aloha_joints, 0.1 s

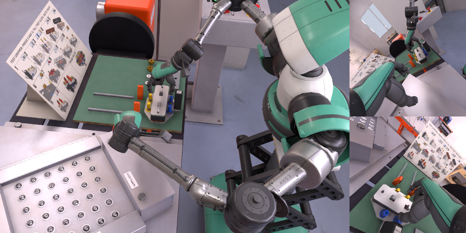R joints 125 59 -119 127 59 -65 80, 493 -171 105, -1 1 -100, 100 -5 -1, 42, tips 15 7 124, 14 84 125, 7 44 67, -10 41 59, -22 41 53. L joints 100 47 -84 81 130 -67 -60, 560 117 179, 1 -21 -98, -4 98 -21, 67, tips 15 -6 125, 24 -88 126, 6 -88 125, -10 -40 66, -21 -39 59. Torso joints 201. Base. Camera 480 752 951, -4 -68 -73, -100 -2 7
[1.744, 0.828, -1.470, 1.417, 2.272, -1.176, -1.056, 0.70, 0.015, -0.006, 0.125, 0.024, -0.088, 0.126, 0.006, -0.088, 0.125, -0.010, -0.040, 0.066, -0.021, -0.039, 0.059, 2.184, 1.026, -2.082, 2.216, 1.024, -1.137, 1.389, 0.43, 0.015, 0.007, 0.124, 0.014, 0.084, 0.125, 0.007, 0.044, 0.067, -0.010, 0.041, 0.059, -0.022, 0.041, 0.053, 0.201, 0.000, 0.000, 0.000]

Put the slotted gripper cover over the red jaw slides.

[1.744, 0.828, -1.470, 1.417, 2.272, -1.176, -1.056, 0.70, 0.015, -0.006, 0.125, 0.024, -0.088, 0.126, 0.006, -0.088, 0.125, -0.010, -0.040, 0.065, -0.021, -0.039, 0.059, 2.190, 1.027, -2.075, 2.216, 1.036, -1.144, 1.380, 0.43, 0.015, 0.008, 0.124, 0.015, 0.085, 0.125, 0.007, 0.044, 0.073, -0.010, 0.040, 0.064, -0.022, 0.040, 0.057, 0.201, 0.000, 0.000, -0.001]
